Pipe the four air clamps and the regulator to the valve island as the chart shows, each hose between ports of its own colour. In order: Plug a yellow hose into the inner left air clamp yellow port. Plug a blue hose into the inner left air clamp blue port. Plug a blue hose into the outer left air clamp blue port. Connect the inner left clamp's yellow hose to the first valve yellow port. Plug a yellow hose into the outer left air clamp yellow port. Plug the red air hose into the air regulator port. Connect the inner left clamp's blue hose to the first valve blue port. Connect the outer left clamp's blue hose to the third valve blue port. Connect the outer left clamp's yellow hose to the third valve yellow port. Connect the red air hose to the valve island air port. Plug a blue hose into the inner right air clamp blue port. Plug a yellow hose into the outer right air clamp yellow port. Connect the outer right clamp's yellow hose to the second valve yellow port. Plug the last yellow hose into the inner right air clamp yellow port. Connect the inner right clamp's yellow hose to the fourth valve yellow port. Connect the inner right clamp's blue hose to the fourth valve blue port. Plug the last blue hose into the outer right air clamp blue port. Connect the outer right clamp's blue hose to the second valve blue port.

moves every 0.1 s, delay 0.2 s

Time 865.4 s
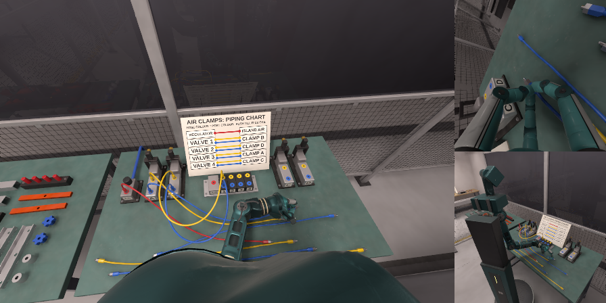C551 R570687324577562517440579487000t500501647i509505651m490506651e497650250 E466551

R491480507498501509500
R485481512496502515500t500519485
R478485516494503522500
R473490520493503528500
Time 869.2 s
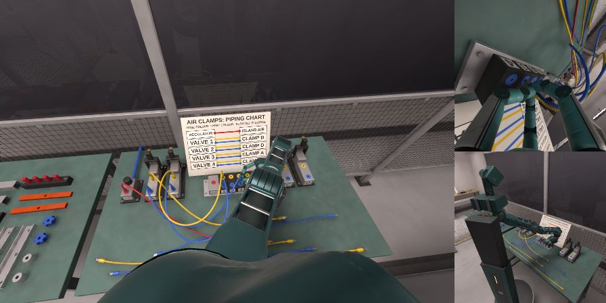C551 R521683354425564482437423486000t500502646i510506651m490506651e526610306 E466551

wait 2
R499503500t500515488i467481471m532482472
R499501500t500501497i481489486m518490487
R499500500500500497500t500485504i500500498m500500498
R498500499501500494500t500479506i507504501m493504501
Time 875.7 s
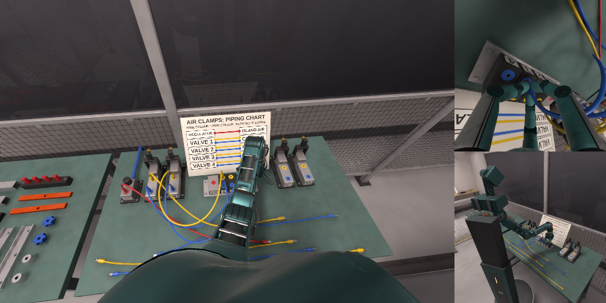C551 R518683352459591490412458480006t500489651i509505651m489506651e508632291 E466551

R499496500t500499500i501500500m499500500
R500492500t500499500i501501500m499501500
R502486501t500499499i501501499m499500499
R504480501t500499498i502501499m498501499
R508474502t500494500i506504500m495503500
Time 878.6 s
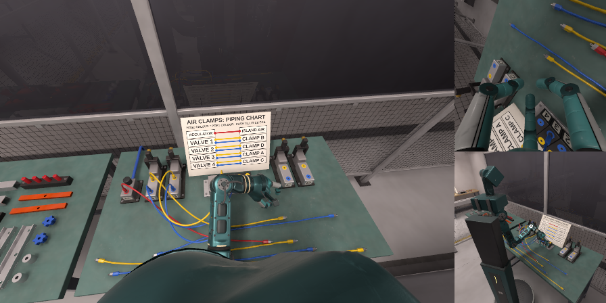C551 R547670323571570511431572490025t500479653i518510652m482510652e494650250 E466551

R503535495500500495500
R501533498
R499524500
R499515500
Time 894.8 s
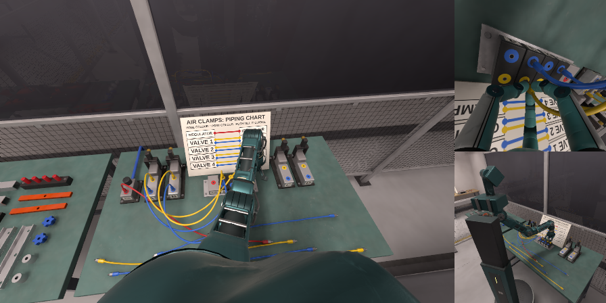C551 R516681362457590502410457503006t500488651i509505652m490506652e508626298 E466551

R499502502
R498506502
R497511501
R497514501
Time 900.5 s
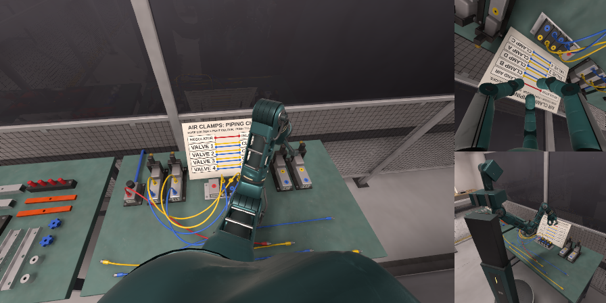C551 R533627362481591537403488480026t500479652i519511652m482511652e513626298 E466551

hold
hold
hold
hold
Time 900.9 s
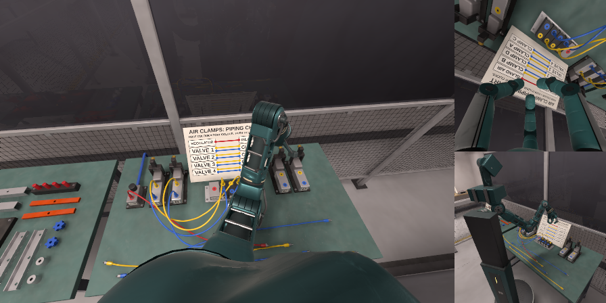C551 R533630362481591537403488480026t500479652i519511652m482511652e513626297 E466551

hold
R499505495499501498500
R498512489499502494500
R496521480497504490500
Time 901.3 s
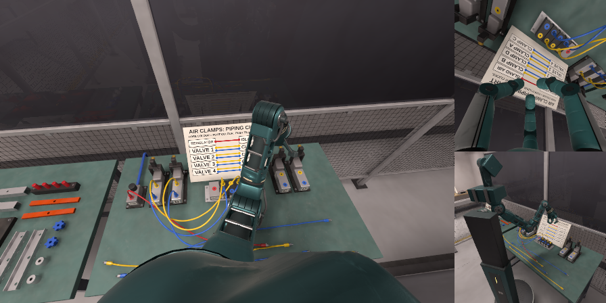C551 R533631360484592537402490481026t500479652i519511652m482511652e512626296 E466551

R495529472496506486500
R494536465495507482500
R493541459493508479500
R494543456493508478500
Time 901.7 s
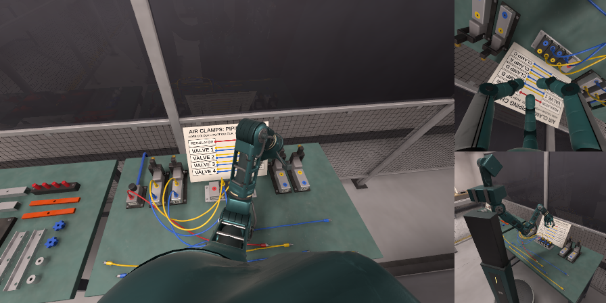C551 R532642350504595532401508488026t500479652i519511652m482511652e503637284 E466551

R494543456493507479500
R495543456493507479500
R496543455493507478500
R496543454494506478500
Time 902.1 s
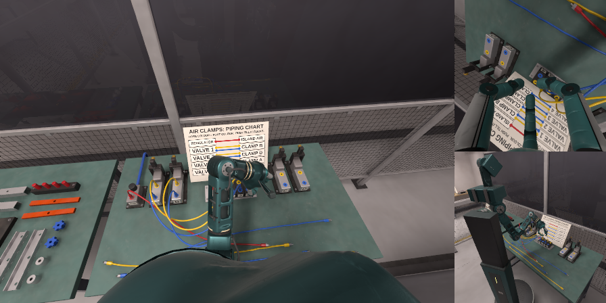C551 R530661330537591520408538497026t500479652i519511652m482511652e493648261 E466551

R496542455494505479500
R496542456494505480500
R497542458495505481500
R499543466496504485500
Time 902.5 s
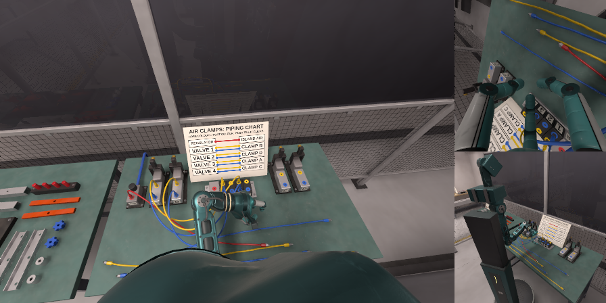C551 R529681308568573508427568499026t500479652i519511652m482511652e493650241 E466551

R499543474497502489500
R499539485498501494500
R500533493498501498500
R500524498499501500500
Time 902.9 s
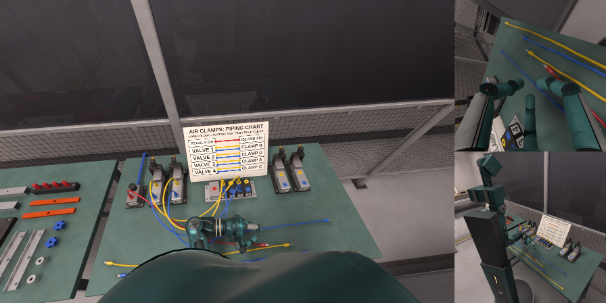C551 R529696299578562504438579498026t500479652i519511652m482511652e494650239 E466551

R499516499
R499508500
R500502500
hold
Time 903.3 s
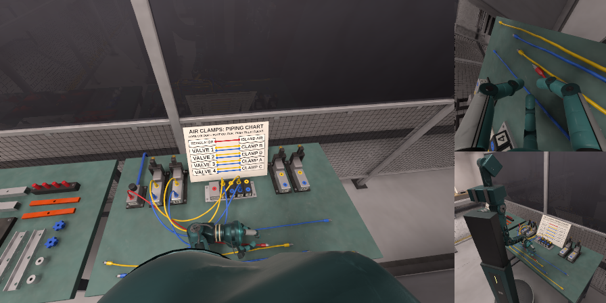C551 R529704298579561503439579498026t500479652i519511652m482511652e493650242 E466551

hold
hold
hold
hold
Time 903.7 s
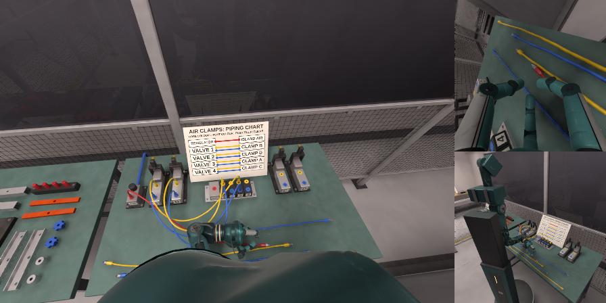C551 R529704298578562502438579498026t500479652i519511652m482511652e493650242 E466551

hold
hold
hold
R504503499
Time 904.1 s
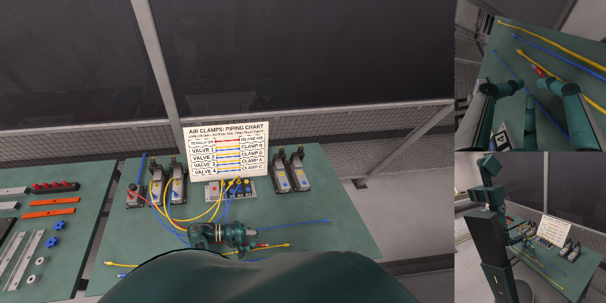C551 R529704298578562502438578498026t500479652i519511652m482511652e493650242 E466551

R509506496500501500500
R516509492500502500500
R520512491500502499500
R518513492
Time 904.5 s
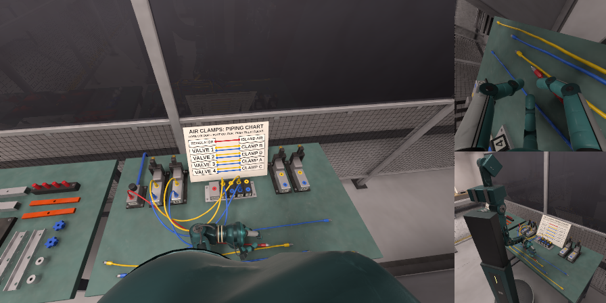C551 R533706296578562501438578499026t500479652i519511652m482511652e493650241 E466551

R513512496
R506508502
R502504508500499500500
R500502511500497500500
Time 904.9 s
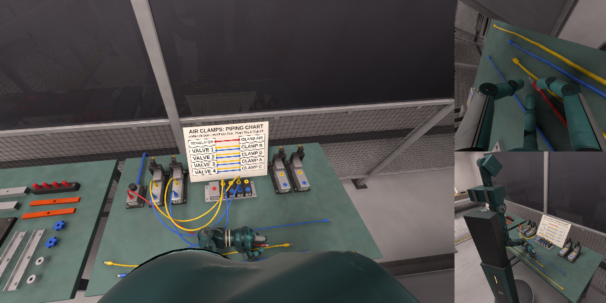C551 R538711294579561501439579499026t500479652i519511652m482511652e493650242 E466551

R499501512500496500500
R499500512500497500500
R500499511500497500500
R500500506
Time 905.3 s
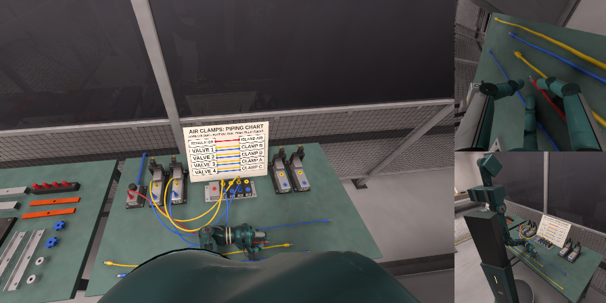C551 R538712299579561504439579497026t500479652i519511652m482511652e493650245 E466551

R500502500500499500500
R500504497
R500505496
R500505498
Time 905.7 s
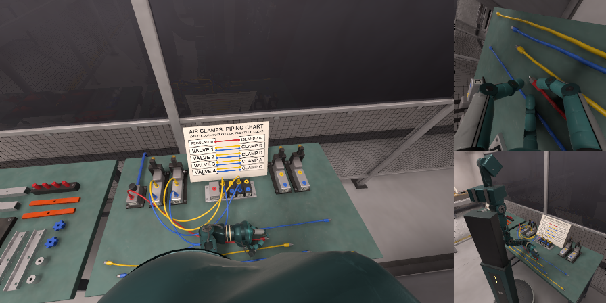C551 R538712300579561505439579495026t500479652i519511652m482511652e493650245 E466551

R500505499
hold
Rm499500501
hold
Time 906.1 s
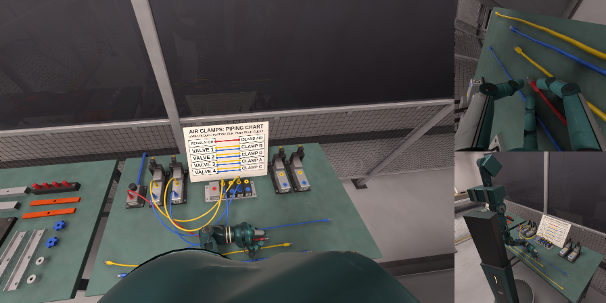C551 R538713301579561506439579496025t500479652i518511652m483510652e492650246 E466551

hold
R501504498
hold
Rm498501501
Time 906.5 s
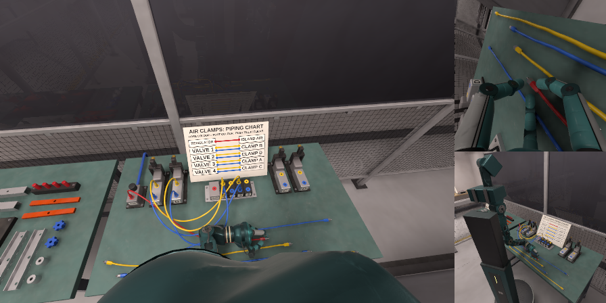C551 R538713301579561506439579496025t500479652i518510652m482510652e493650246 E466551

Ri500500501
hold
hold
hold
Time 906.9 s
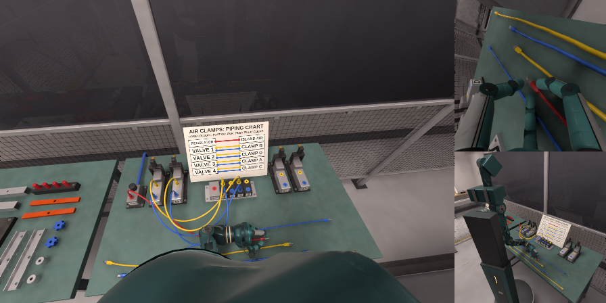C551 R538713300579561506439579496025t500479652i518510653m482510653e493650246 E466551

Rm498501500
hold
R501504499499499500500
R501504498499498500500
R500504497499498500500i501500500
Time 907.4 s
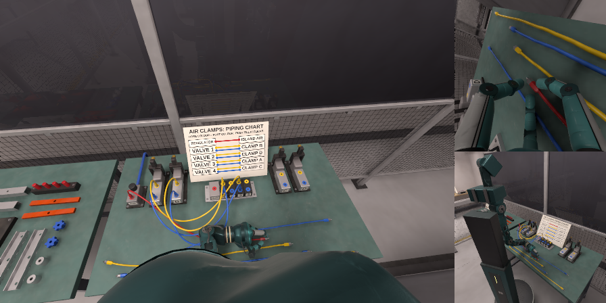C551 R538713300579561506439579496025t500479652i518510653m482510652e493650246 E466551

R500503497499497500500
R501503497499497500500i502501500m497502501
hold
R500503497
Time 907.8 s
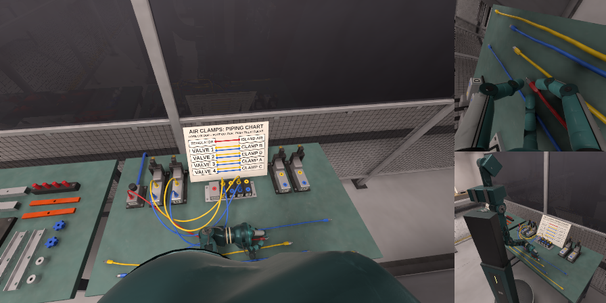C551 R538713300578562509439579494024t500479652i517510652m482510652e493650243 E466551

Ri503502500
hold
Rm497502502
Ri504502501
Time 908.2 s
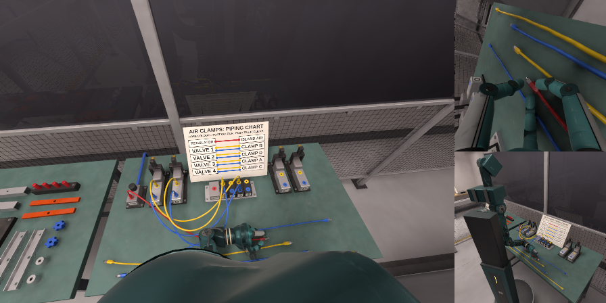C551 R538713300578562509439579494024t500479652i517510651m482510652e493650243 E466551

hold
Ri504502502m497502501
hold
hold
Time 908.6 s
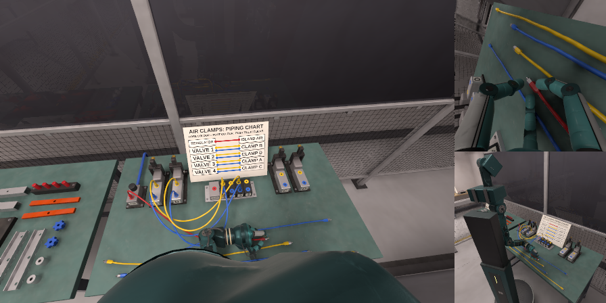C551 R538713300578562509439579494025t500479652i518510652m482511653e493650243 E466551

hold
hold
hold
hold
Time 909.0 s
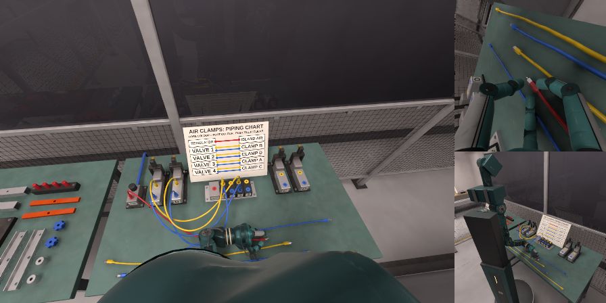C551 R538713300578562509439579494026t500479652i518510652m482511653e493650243 E466551

hold
hold
Rm497502500
Ri504502502
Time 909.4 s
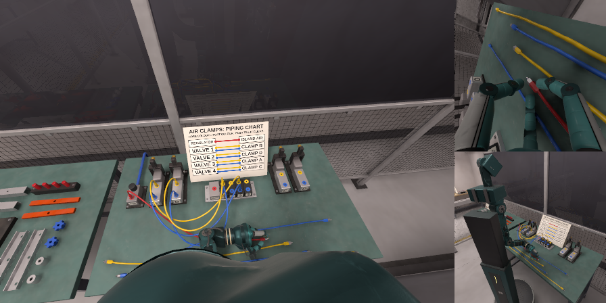C551 R538713300578562509439579494026t500479652i518510652m482511653e493650243 E466551

hold
Rt500504500i498499501m502499501
Rt500505500i495497500m503498501
hold
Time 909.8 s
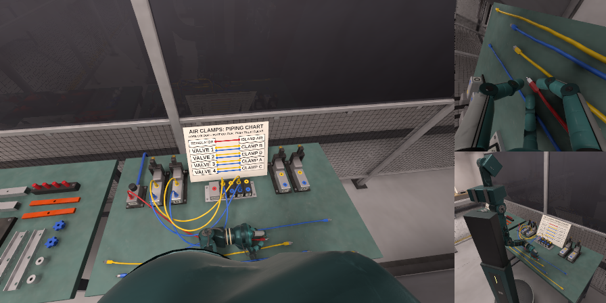C551 R538713300578562509439579494025t500480652i518510653m482510652e493650243 E466551

Rt500505500i494497499m505497500
Rt500505500i494497499m505497500
Rt500505500i495497500m505497500
Rt500505500i500500499m500500499
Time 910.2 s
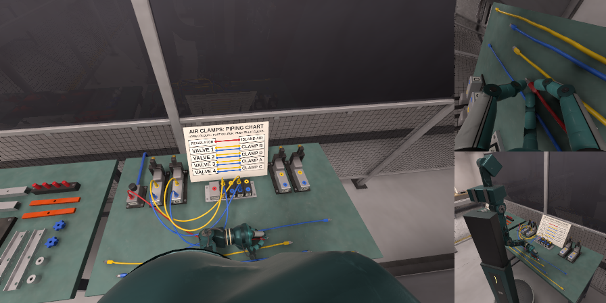C551 R538713300578562509439579494014t500485652i513508653m486508653e493650243 E466551

Rt500505500i500500499m500500499
Rt500505500
Rt500505500
Rt500505500
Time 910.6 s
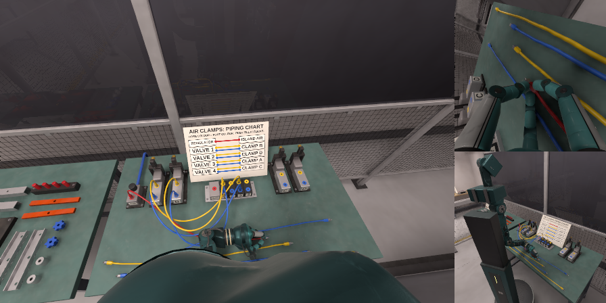C551 R538713300578562509439579494009t500491652i513507653m487508653e493650243 E466551

Rt500505500
Rt500503499i497498499m502499499
Rt500508496i489494495m511494495
Rt500506496i491495496m508495496
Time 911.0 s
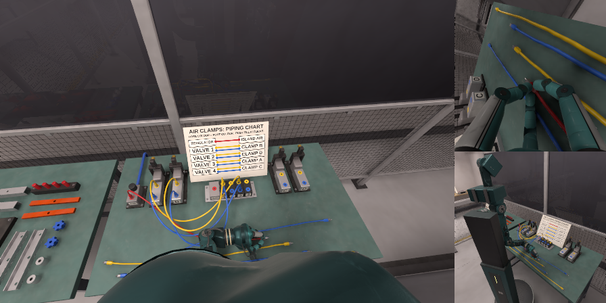C551 R538713300578562509439579494006t500496653i513507653m487508652e493650243 E466551

hold
R501501499
R501498499
R501493498m507496497
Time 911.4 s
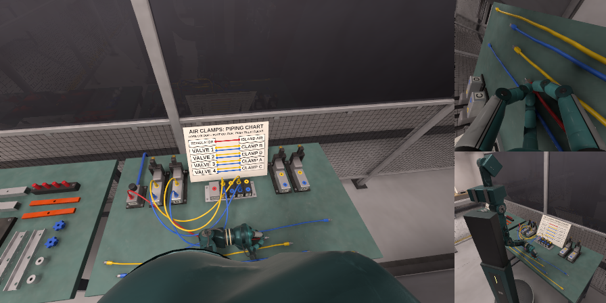C551 R538713300578562509439579493002t500497652i511506652m489506652e493650243 E466551

R501485499t500505497i492496496m507496496
R500479500t500506497i491495495m509495496
R500480500t500507497i490494495m510494495
R500485500t500508496i489494494m511494494
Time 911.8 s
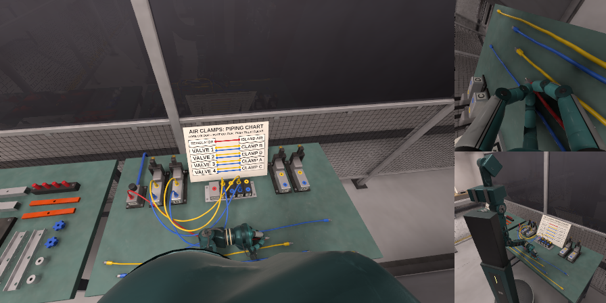C551 R538709299578562509439579493001t500498651i510506652m489506652e494650238 E466551

R500493500t500508495i488493493m512493493
Rt500509494i487492492m513493492
Rt500510494i485492491m514492491
Rt500511494i485491491m515491491
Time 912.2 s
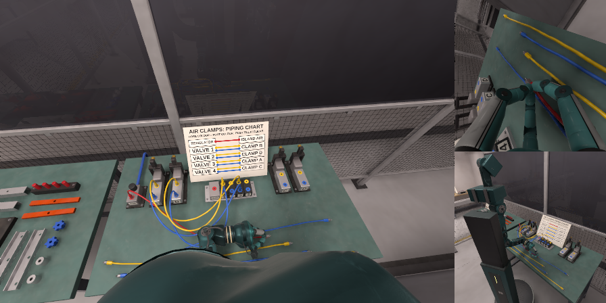C551 R538704299578562509439579493000t500499651i510506652m490506652e494650236 E466551

R500498500t500511493i484490489m516491490
R500494500t500512493i483490489m517490489
R500488500t500513492i482489488m518490488
R499479500i481489487m519489487
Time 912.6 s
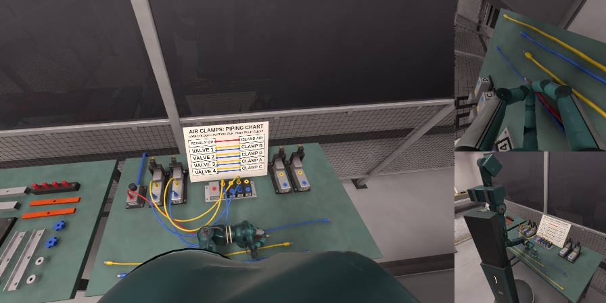C551 R538703299578562509439579493000t500499651i510506652m490506652e495650236 E466551

R497472501502500502500t500514491i480488486m520489487
R492467505505500507500t500515491i479488486m521488486
R486465508509501513500t500516490i478487485m522488485
R479467512514501519500t500516489i477487483m522487484
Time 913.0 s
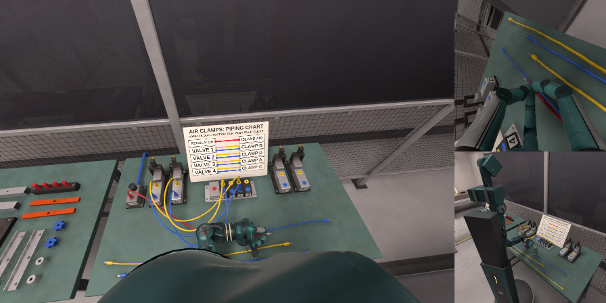C551 R537693300576564510437577495000t500499651i510506652m490506652e496650231 E466551

R474470516517501523500t500517489i476486483m523486483
R470471519519501526500t500518488i475486482m524486482
R468472520520502529500t500518487i474485480m525485481
R468474520519502529500t500519487m526485480
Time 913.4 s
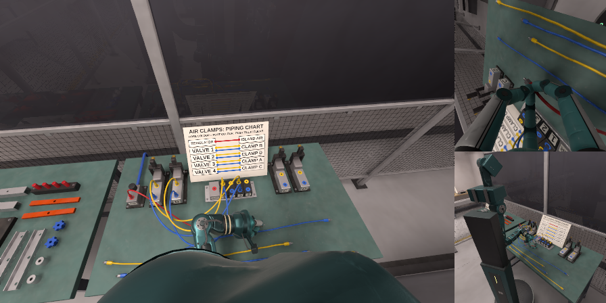C551 R525678307551581528414549512000t500500651i510506652m490506652e496650230 E466551

R468476522519502530500t500520486i473484478m527484479
R468480524518503531500i472484478m528484478
R468485526516504531500t500521485i471483477m529484477
R468493531513506531500t500521484i470483475m529483476
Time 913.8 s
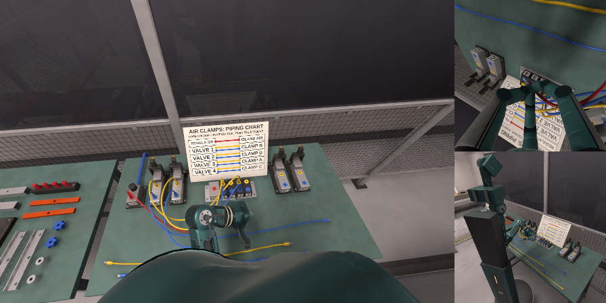C551 R512669316519585549403508523000t500500651i510506652m490506652e495650234 E466551

R470502534509508532500t500522483i469482474m530483475
R472510538504510533500t500523483i469482473m531482474
R476516540500511532500t500523483i468481472m532482473
R480520540495512530500t500523482i467481471m532481472
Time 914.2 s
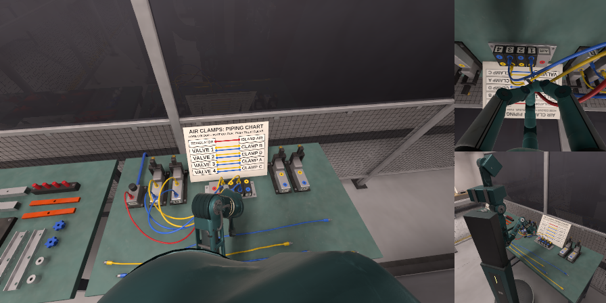C551 R497667330486576563414459530000t500500650i510506652m490506652e494650245 E466551

R485524537491512528500t500524481i466481470m533481470
R490529530489510522500t500525481i466480469m534480470
R494532522490507516500t500525480i465480468m535480469
R497533513491504510500t500526479i464479466m535480467
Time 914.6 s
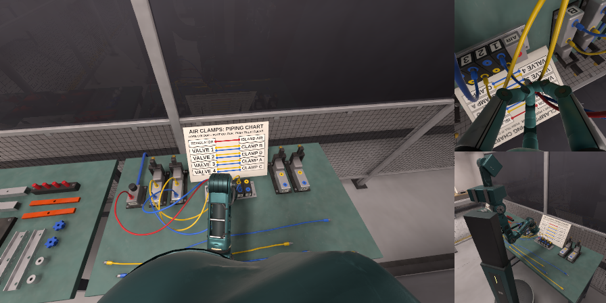C551 R489676347466571562445432548000t500501650i510506652m490506652e495648260 E466551

R499530506493502505500m536479466
R500523501496501501500t500527478i463479465
R500515499497500500500
R500508499
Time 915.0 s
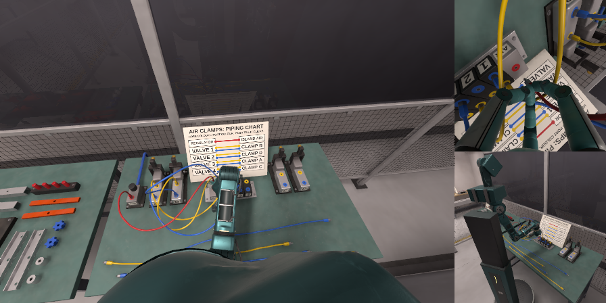C551 R488689352460573556457431558000t500501650i510506652m490506652e496646265 E466551

hold
hold
hold
hold
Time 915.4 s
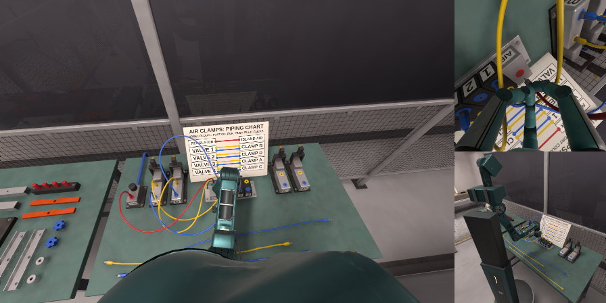C551 R488692352460573555457432559000t500501650i510506652m490506652e496646266 E466551

hold
hold
hold
hold
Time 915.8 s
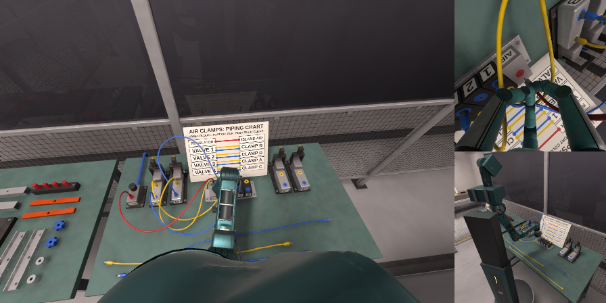C551 R488692352460573555457432559000t500501650i510506652m490506652e496646266 E466551

R500504499500501501500
R501507498501501502500
R501509497502501503500
R501511497502501503500
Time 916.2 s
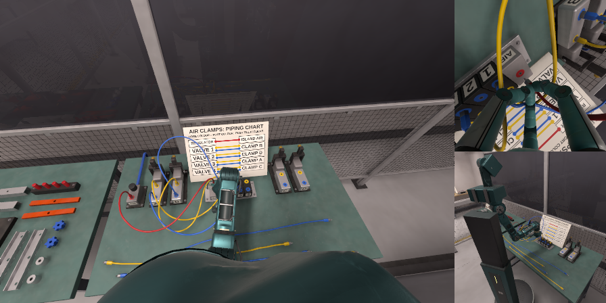C551 R488693352459572556458431559000t500501650i510506652m490506652e497647265 E466551

R501512497501501502500
R502511497
R502511498
R502510498
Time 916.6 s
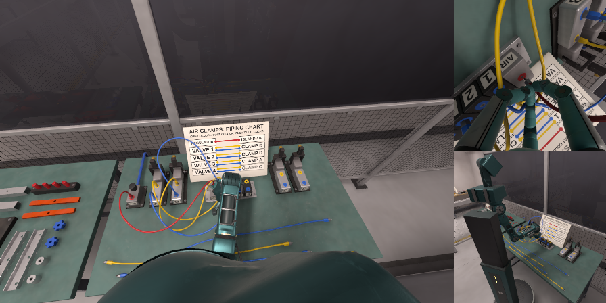C551 R488696352458569559461428557000t500501650i510506652m490506652e497647263 E466551

R501510498
R501510499
R501510499t500526479
hold
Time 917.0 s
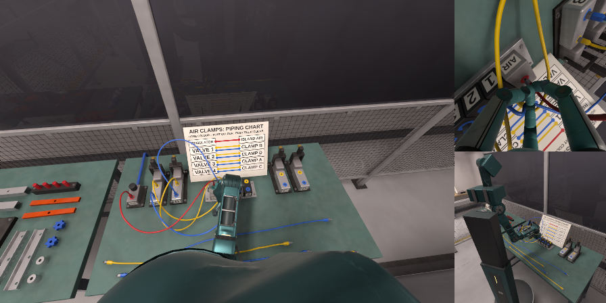C551 R488697353458569559461427556000t500501649i510506652m490506652e497647263 E466551

hold
hold
hold
hold
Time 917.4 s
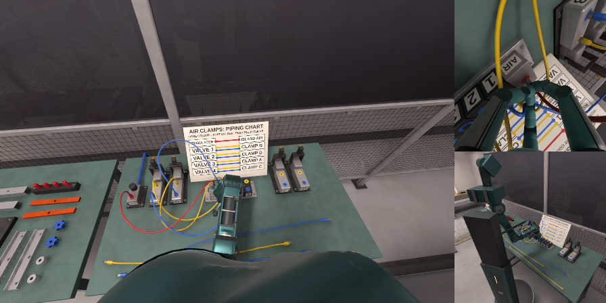C551 R488697352458568559461427556000t500502649i510506652m490506652e497647263 E466551

hold
R500506499t500522482i466481469m534481470
R500503499t500506493i480489485m520489485
R500502500496500499500t500486502i500500498m501500498
R499502501495500497500t500480503i507504501m493504501
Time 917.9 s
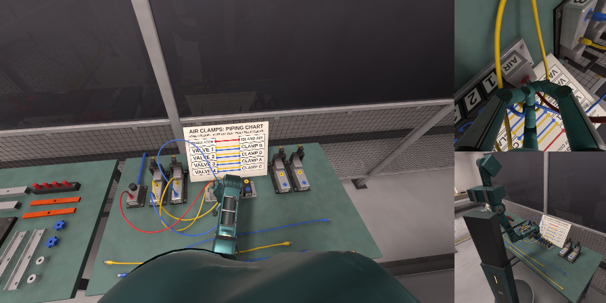C551 R488697352458569559461428557000t500500649i510506652m490506651e497647263 E466551

R498501502493500495500t500482503i509505501m492505501
R497500503491500493500t500489502i509505502m491505502
R497499505489499492500i504502501m494504502
R497499506489499492500
